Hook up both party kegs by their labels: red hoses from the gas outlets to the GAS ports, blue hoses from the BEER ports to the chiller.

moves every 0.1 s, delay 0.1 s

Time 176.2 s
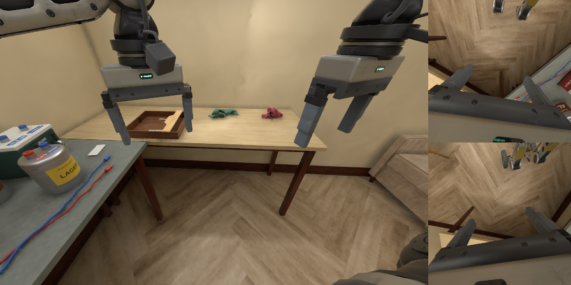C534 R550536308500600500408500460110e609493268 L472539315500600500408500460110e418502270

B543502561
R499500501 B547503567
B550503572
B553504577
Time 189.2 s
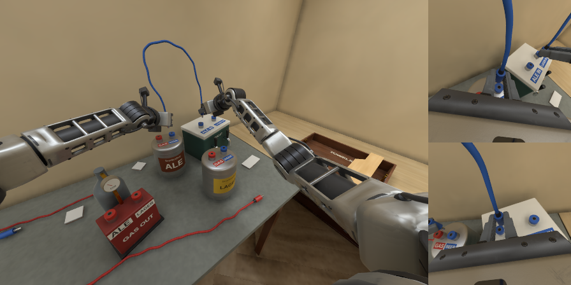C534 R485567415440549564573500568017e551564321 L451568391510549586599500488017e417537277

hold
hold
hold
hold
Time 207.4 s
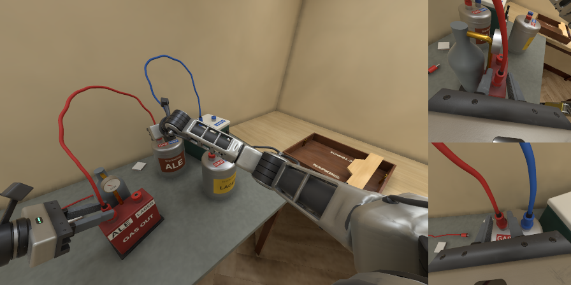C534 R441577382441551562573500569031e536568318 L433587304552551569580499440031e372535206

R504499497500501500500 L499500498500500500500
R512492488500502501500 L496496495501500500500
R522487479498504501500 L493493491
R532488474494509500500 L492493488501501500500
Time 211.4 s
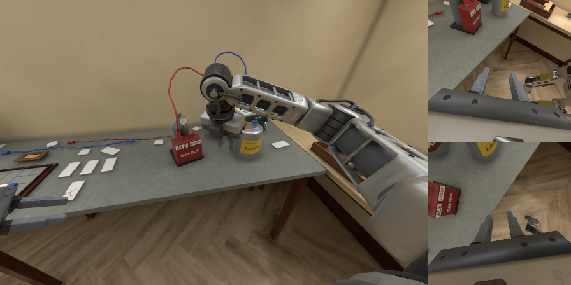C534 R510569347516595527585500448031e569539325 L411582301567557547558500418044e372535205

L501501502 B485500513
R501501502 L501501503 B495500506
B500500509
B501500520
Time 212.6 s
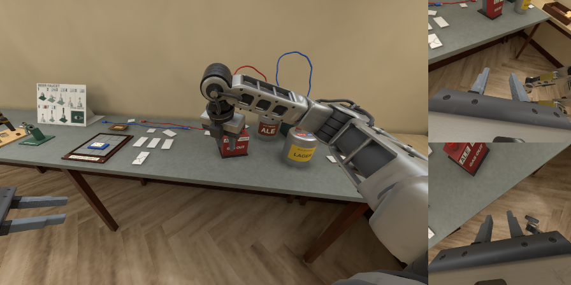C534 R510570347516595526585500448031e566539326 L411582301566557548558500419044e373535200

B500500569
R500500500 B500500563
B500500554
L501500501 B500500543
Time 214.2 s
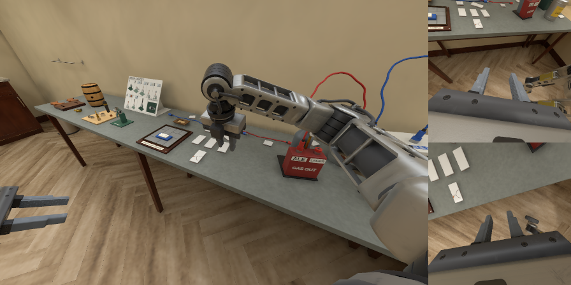C534 R510570347516595527585500448031e570539324 L411582301567557547558500418044e372535205

B566501502
B568500502
B570500502
B571500501
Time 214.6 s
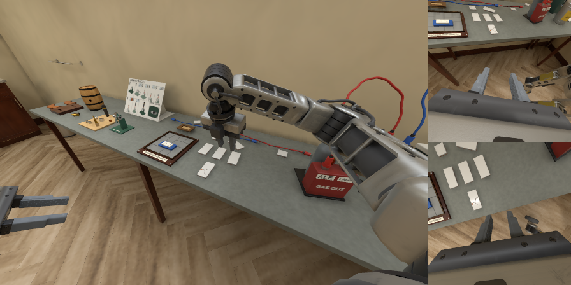C534 R510570347516595526585500448031e570539324 L411582301567557547558500418044e372535205

B570500501
B568500501
B566500501
B563500501
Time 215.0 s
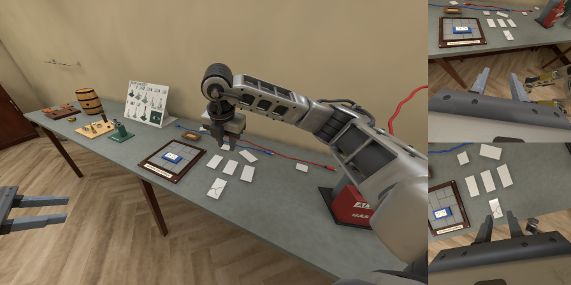C534 R510570346516595526585500448031e570539324 L411582301567557547558500418044e372535205

B558500502
B552500502
B546500501
B539500500
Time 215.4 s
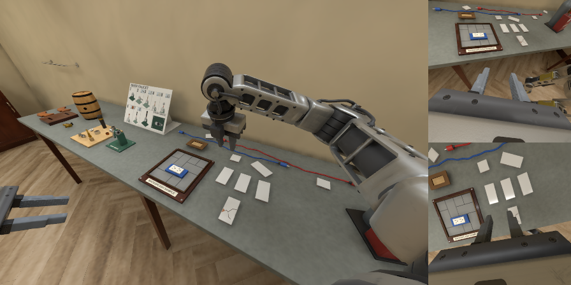C534 R510570346516595526585500448031e570539324 L411582301567557547558500418044e372535205

B532500500
B524500501
B515500501
B506500500
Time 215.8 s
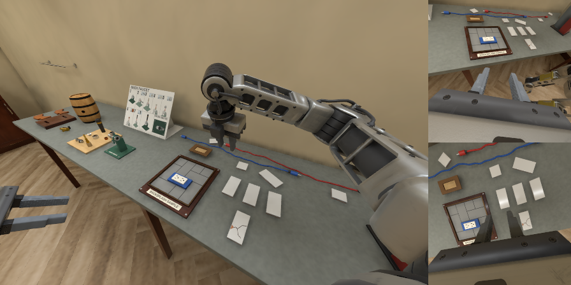C534 R510570346516595526585500448031e569539325 L411582301567557547558500418044e372535206

hold
hold
hold
hold
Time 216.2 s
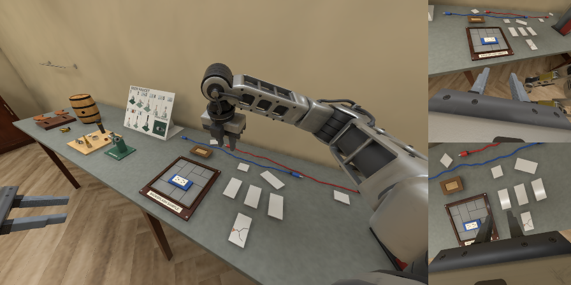C534 R510570347516595526585500448031e570539324 L411582301567557547558500418044e372535205

R509502502497495499500e511496497
R519504505494490498500e520490494
R529506507492485498500e529487490
R535508509489481498500e534486486 Le500502500
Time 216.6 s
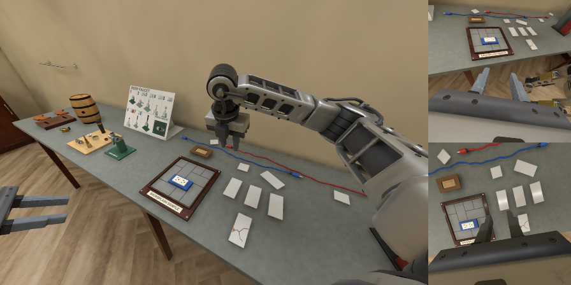C534 R514571348516596524589497454031e574537323 L411582301567557547558500418044e372535205

R540509510487479497500e533490484
R543510510487477496500e529497484
R545511510487476496500e525502485
R545511511486476496500e520503487
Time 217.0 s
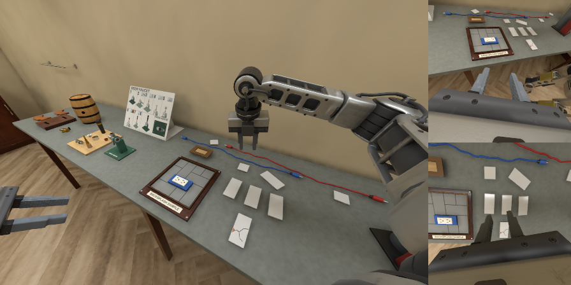C534 R531575351515598511598487485031e587533316 L411582301567557547558500418044e372536205

R545512511486476496500
R545513511486476496500
R544513511487476496500
R544513511487475497500
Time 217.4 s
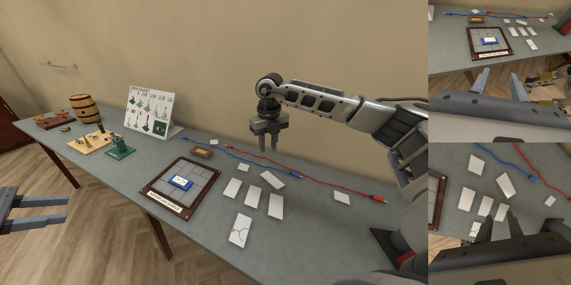C534 R550580356519598496596483523031e594534312 L411582301567557547558500418044e372536205

R545515511486475496500
R545516511486476496500
R543516512487476496500
R543515511487476496500
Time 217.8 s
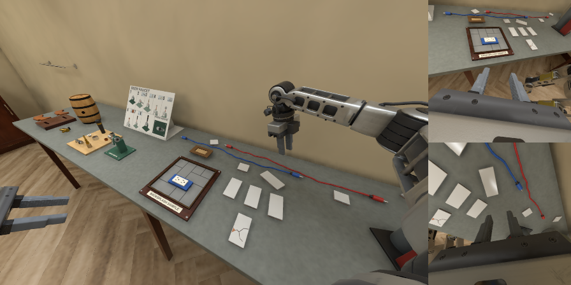C534 R570586361527595484580487558031e596536310 L411582301567557547558500418044e372536205

R539514510488478497500
R533512509490481498500
R525509507493486498500
R517506505495490498500
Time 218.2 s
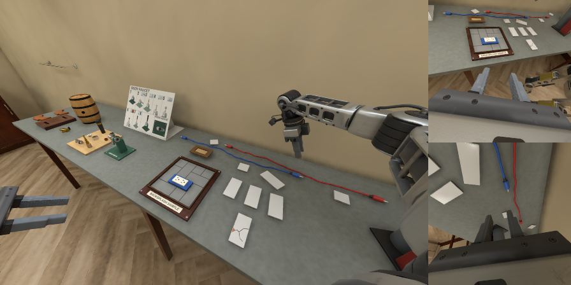C534 R587592365537590477558497582031e595537311 L411582301567557547558500418044e372536205

R509503503
R503501501499498500500
hold
hold
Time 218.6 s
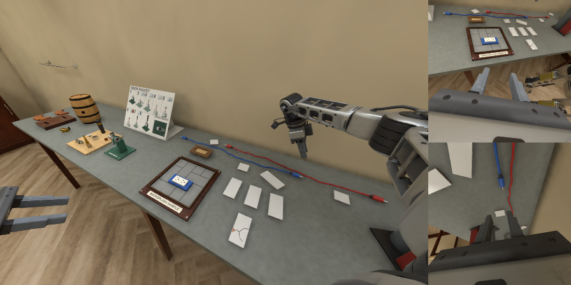C534 R592594366541588476550500587031e594538312 L411582301567557547558500418044e372536205

hold
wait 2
R501514502
R503529505
R505544507
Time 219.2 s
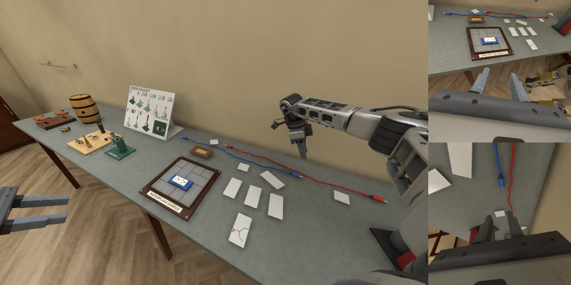C534 R592596367541588477550500587031e594539312 L411582301567557547558500418044e372536205

R506553509
R505554507
R504549505501500500500
R502538503
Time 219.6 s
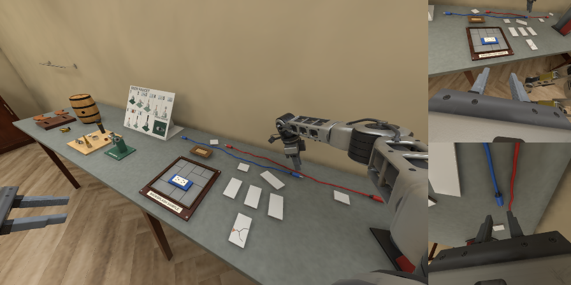C534 R594617370541588476550501587031e587547316 L411582301567557547558500418044e372536205

R501526501
R500513501
R500504500500500500469
hold
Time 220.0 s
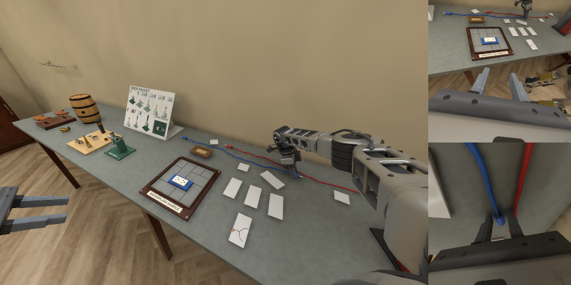C534 R595629370541588476550500587031e581553317 L411582301567557547558500418044e372536205

hold
hold
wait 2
R498488500502501502500
R495473499504502503500
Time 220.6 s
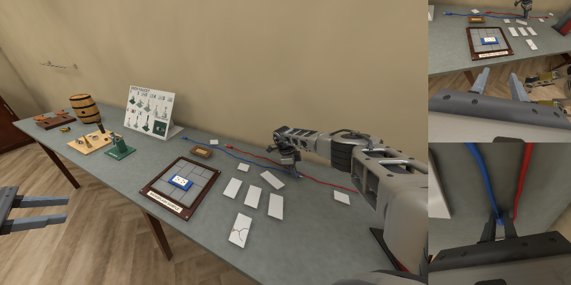C534 R595629370541588476550500587017e581553317 L411582301567557547558500418044e372536205

R494459499505503504500
R492452499506504505500
R491448499506504506500e524474486
R490447498507504507500
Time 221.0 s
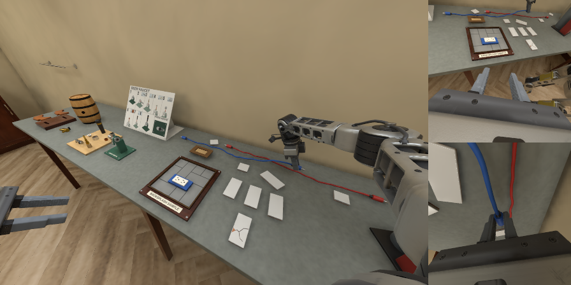C534 R592613370535592482553496585017e592545313 L411582301567557547558500418044e372536205

R488448498507505508500
R486449499508505508500
R485449499509505508500
R484449499509506508500
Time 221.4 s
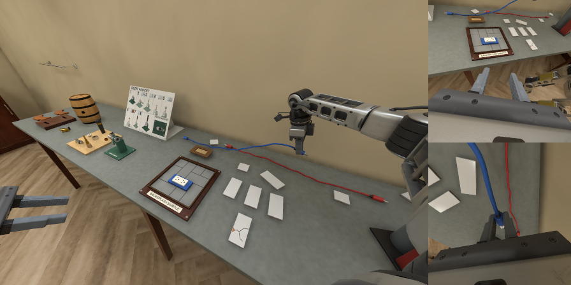C534 R588593370525596490559494581017e600536307 L411582301567557547558500418044e372536205

R483449499509506508500
R482449500509505509500
R482450500510505509500
R481450499510506509500
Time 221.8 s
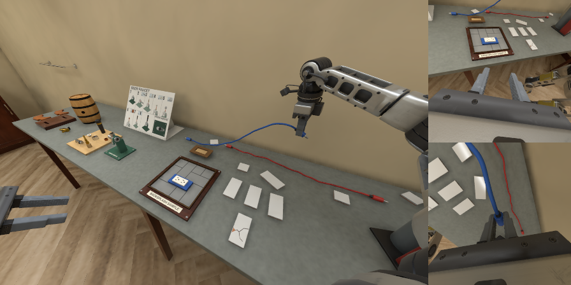C534 R580568369511599504567490574017e603532304 L411582301567557547558500418044e372536205

R481449499510506509500
R481449500510506510500
R481449500511506510500e498486500
R482448499511506509500
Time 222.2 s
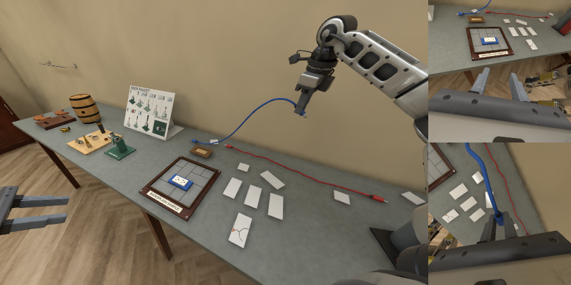C534 R571546369498598519575489566017e603528304 L411582301567557547558500418044e372536205

R482448499511506509500
R481448500511506510500
R482448500511506510500
R482448499511506510500
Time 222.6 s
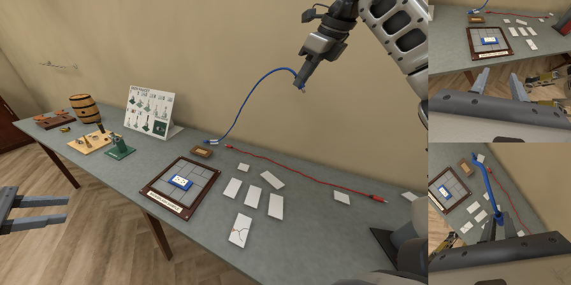C534 R565526369489594533581489558017e600521305 L411582301567557547558500418044e372536205

R482447498511506510500
R482447498512506510500e490478501
R481448497512506510500e491476498
R480449494511506510500e488478500
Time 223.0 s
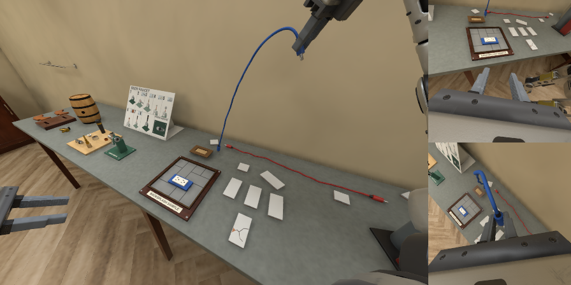C534 R557503368479585549587493549017e595513307 L411582301567557547558500418044e372536205

R477451490510506509500e486479501
R473457485509504508500e487479499
R467471476507501505500e493482495
R463486469504498503500e497485493
